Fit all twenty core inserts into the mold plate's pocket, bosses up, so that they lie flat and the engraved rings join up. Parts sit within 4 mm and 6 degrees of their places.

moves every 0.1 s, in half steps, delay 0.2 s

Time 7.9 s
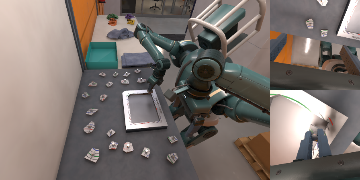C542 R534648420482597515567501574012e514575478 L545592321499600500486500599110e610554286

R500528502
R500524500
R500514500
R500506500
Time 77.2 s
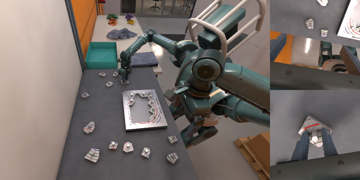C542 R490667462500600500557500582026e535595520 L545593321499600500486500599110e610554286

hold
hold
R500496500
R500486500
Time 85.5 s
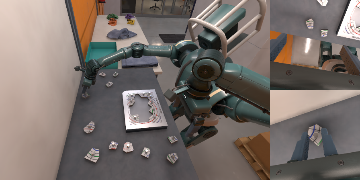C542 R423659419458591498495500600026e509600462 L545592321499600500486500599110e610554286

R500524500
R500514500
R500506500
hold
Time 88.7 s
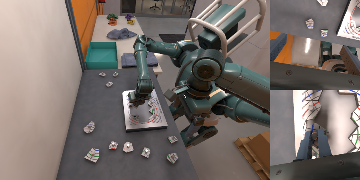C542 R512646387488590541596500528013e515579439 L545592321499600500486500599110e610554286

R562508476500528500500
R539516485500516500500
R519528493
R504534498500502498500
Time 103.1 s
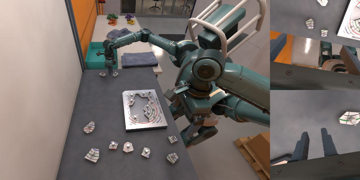C542 R461650463501600499513500599026e523591505 L545592321499600500486500599110e610554286

R440522556500530502500
R459530537502520502500
R477534520502512502500
R489532507
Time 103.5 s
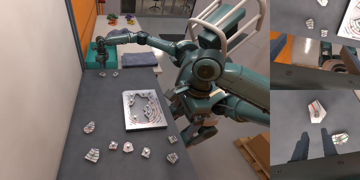C542 R445652479501600499541500591026e518594498 L545592321499600500486500599110e610554286

R496524502
R498512498500500500500
hold
hold
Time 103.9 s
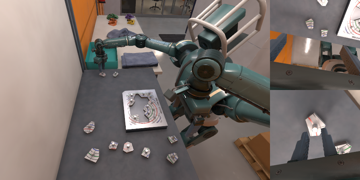C542 R442659482500600500546500589026e516598495 L545592321499600500486500599110e610554286

hold
R500512502
R500524502
R500532502
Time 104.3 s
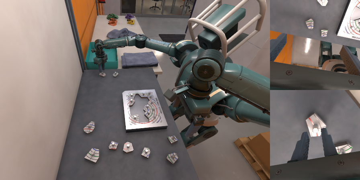C542 R442659482500600500546500589026e516598494 L545593321499600500486500599110e610554286

R500532500
R500524498
R500514498
R498506500
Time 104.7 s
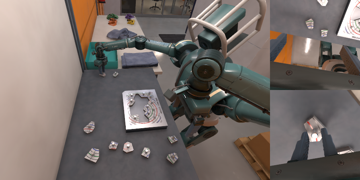C542 R442665482500600500546500589026e516601494 L545593321499600500486500599110e610554286

hold
R500500500
hold
R500498500500500500474
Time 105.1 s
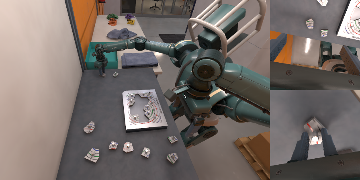C542 R442667482500600500546500589026e516602493 L545593321499600500486500599110e610554286

R500500500
R500500500
hold
R500498500
R500486500
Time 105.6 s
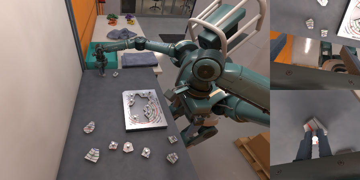C542 R442667482500600500546500589013e516602493 L545593321499600500486500599110e610554286

R500470500
R502448498
R508434495
R521430483
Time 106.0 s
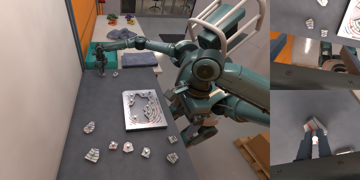C542 R442664482500600500546500589013e516600494 L545593321499600500486500599110e610554286

R538436469
R560458450e529468544
R577478435e531472544
R587492428e527486538
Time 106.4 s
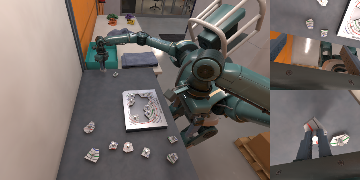C542 R447650478500600500546500589013e519593499 L545593321499600500486500599110e610554286

R591496424e522494530
R594498420e515496519
R596498420e509492511
R596500420e504490502
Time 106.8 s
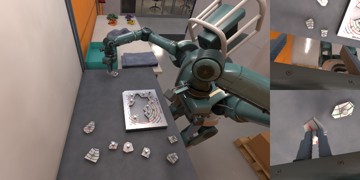C542 R465648463500600500546500589013e525589508 L545592321499600500486500599110e610554286

R594500420
R594500420
R594500420
R594500420
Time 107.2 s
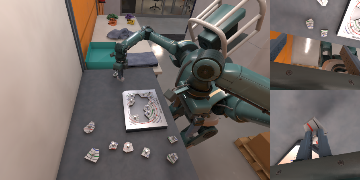C542 R485648446500600500546500589013e526588509 L545593321499600500486500599110e610554286

R594500420
R594500420e470482444
R589498424e469482434
R581498433e472486436
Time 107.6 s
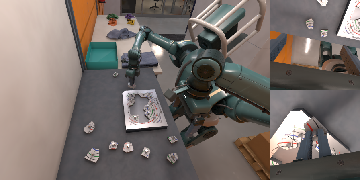C542 R506648428499600500546500589013e521586502 L545592321499600500486500599110e610554286

R566502446e478490440
R545510463e485496455
R526518478
R513528489
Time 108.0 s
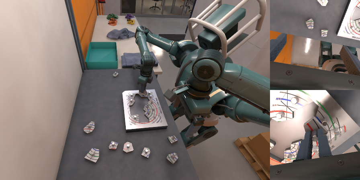C542 R523648414499600501546500589013e515582488 L545593321499600500486500599110e610554286

R504532496
R500528500
R498520500
R500510500
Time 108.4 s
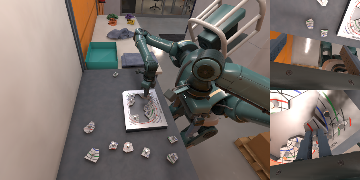C542 R527654411500600500546500589013e513585483 L545592321499600500486500599110e610554286

hold
hold
hold
R498502500500502498500
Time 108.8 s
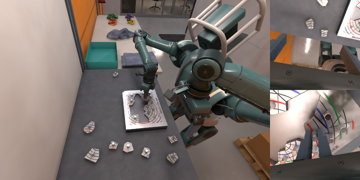C542 R527657411500600500546500589013e513586483 L545592321499600500486500599110e610554286

R498506500
R500508500
R502510500
R502514502
R502516502
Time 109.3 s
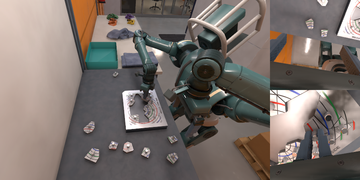C542 R527658411500600500547500588013e513587483 L545593321499600500486500599110e610554286

R502514502
R502510500
hold
R500502500
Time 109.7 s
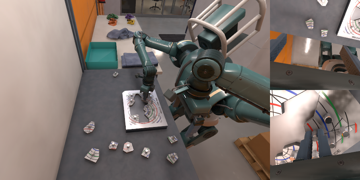C542 R527662411500600500547500588013e512589483 L545593321499600500486500599110e610554286

hold
hold
R500504500500500500513
hold
hold
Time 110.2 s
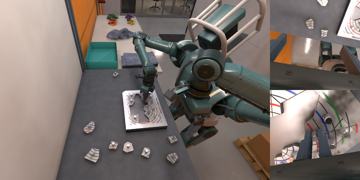C542 R527662411500600500547500588014e512590483 L545593321499600500486500599110e610554286

hold
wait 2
R500484500
R500468502
R496454506
